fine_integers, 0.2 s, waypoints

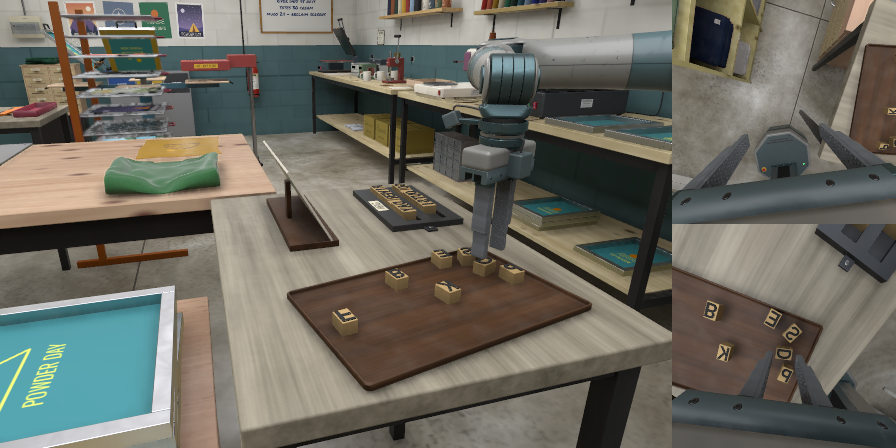R 404 -479 53, 0 0 -100, -100 -1 0, 41. L 564 -98 219, 0 0 -100, 0 -100 0, 128. Base. Camera 1047 -86 361, -59 -72 -35, -77 64 -1
40359,-47916,5286,22292,-22079,16,4076,56440,-9836,21898,-31392,7,26,12800,0,0,0

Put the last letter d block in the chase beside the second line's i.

40411,-47923,4562,22288,-22087,-4,4076,56472,-9826,21880,-31394,4,23,12800,7,-2,2
